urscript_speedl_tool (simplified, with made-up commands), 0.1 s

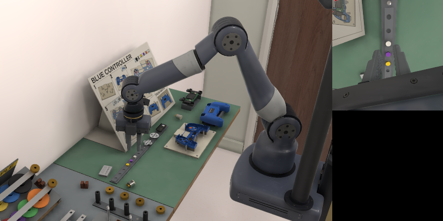R -81 802 1097, 1 100 0, 99 -1 -14, 22. Base. Camera 858, 2 51 86, 100 -4 0

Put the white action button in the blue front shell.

speedl(in_tool([-0.013, -0.004, 0.032, -0.03, 0.02, 0.05]), a=5)
rq_move(203)
set_base([0.000, 0.000, 0.00])
